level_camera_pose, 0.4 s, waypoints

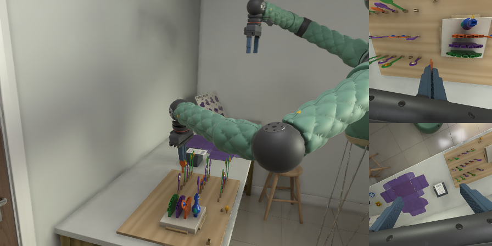R 342 24 1498, 0 100 0, -49 0 -87, 110. L 5 451 1109, 6 98 17, -52 17 -83, 2. Camera 688, 1 26 96, 100 -3 0
R585506624500600500451500413110 L501613527506598517448517417002

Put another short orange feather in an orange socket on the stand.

R586506625500600500451500413110 L501613510508597523406515469000
